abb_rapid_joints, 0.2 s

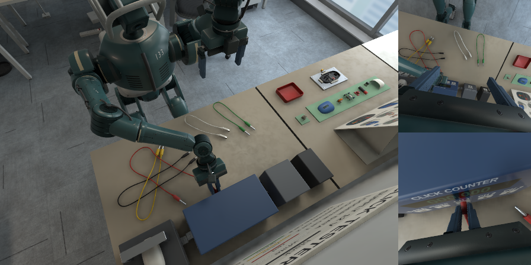R joints 105 -4 -120 64 -98 57 76, 631 48 44, 57 0 -82, -1 -100 0, 14. L joints 160 28 -126 82 146 -105 42, 377 178 386, 0 0 -100, 0 100 0, 110. Torso joints 264. Base. Camera 769 -85 813, -44 21 -87, 44 90 0
T_ROB_R: MoveAbsJ [104.7,-4.4,-120.0,63.7,-97.7,56.7,76.4], vmax, fine, tool0;
T_ROB_R: g_MoveTo 13.9;
T_ROB_L: MoveAbsJ [159.7,28.1,-125.6,82.3,146.0,-105.4,42.3], vmax, fine, tool0;
T_ROB_L: g_MoveTo 110.0;
Set_torso [263.5];
Set_base [0.0,0.0,0.0];

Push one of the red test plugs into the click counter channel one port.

T_ROB_R: MoveAbsJ [104.7,-4.1,-119.7,63.9,-97.4,56.7,76.2], vmax, fine, tool0;
T_ROB_R: g_MoveTo 26.6;
T_ROB_L: MoveAbsJ [159.7,28.1,-125.6,82.2,146.0,-105.5,42.3], vmax, fine, tool0;
Set_base [0.1,0.0,0.0];
